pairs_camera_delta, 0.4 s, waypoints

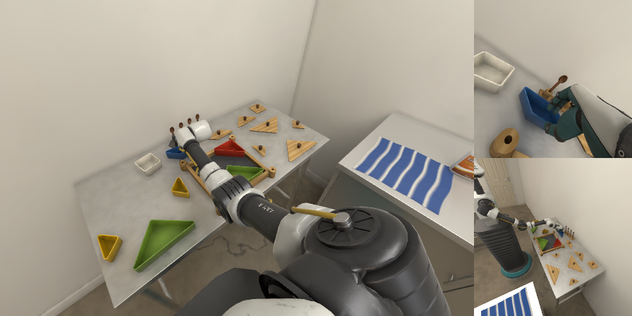R -236 -54 889, -14 55 82, -61 -70 37, 22, tips 15 28 124, 24 65 125, 6 65 125, -10 40 66, -22 39 59. Base. Head -40 46. Camera 1530, 0 -69 -72

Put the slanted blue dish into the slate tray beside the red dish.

position x=+2 y=+19 z=+20 rotation rx=+0.4 ry=-0.3 rz=-0.4 grip=-15 thumb thumb_x=+0 thumb_y=+7 thumb_z=+0 index index_x=+0 index_y=-9 index_z=+0 middle middle_x=+0 middle_y=-9 middle_z=+0 ring ring_x=+0 ring_y=+0 ring_z=+0 little little_x=+0 little_y=+0 little_z=-1 | base forward=+0 left=+0 turn_left=+0.0
